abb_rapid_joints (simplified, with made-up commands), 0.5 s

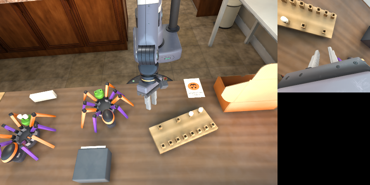R joints 6 34 104 10 23 -65, 515 -36 106, 34 3 -94, 73 -64 25, 31. Torso joints 511. Base. Camera 876 -65 687, -59 -3 -80, 4 100 -7
MoveAbsJ [6.4,33.7,104.2,9.6,22.6,-64.9], v10, fine, tool0;
g_MoveTo 30.9;
Set_torso [510.8];
Set_base [0.0,0.0,0.0];

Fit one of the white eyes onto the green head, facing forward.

MoveAbsJ [-10.3,39.2,99.9,7.5,20.6,-34.0], v300, fine, tool0;
Set_base [-0.1,0.0,0.0];
